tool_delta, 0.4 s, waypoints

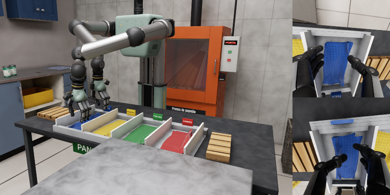R -278 371 1280, -4 100 3, 89 5 -45, 37, tips 0 6 135, 23 38 147, 0 60 147, -23 60 147. L -355 382 1116, -13 99 7, -88 -14 44, 62, tips 0 26 145, 23 -54 147, 0 -54 147, -23 -55 147. Base. Camera 460, 0 25 97, 100 -1 0

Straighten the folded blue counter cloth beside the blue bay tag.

R510503530498499500500t500500500i500500500m500500500r500500500 L500500500500500500501t500500500i500501500m500500500r500500499 B500500500
